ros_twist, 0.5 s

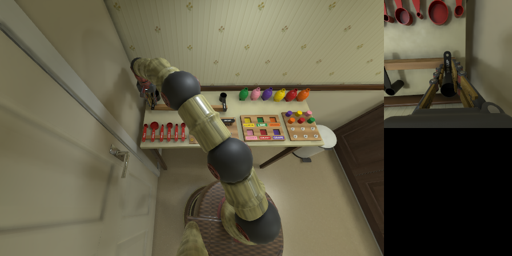R 613 505 64, -1 0 -100, -7 100 0, 20. Camera 42 205 866, 46 4 -89, 10 -100 0

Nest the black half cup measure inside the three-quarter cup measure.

twist: {linear: {x: -0.008, y: -0.057, z: 0.143}, angular: {x: 0.00, y: 0.00, z: 0.19}}
gripper: {position: 0.012}
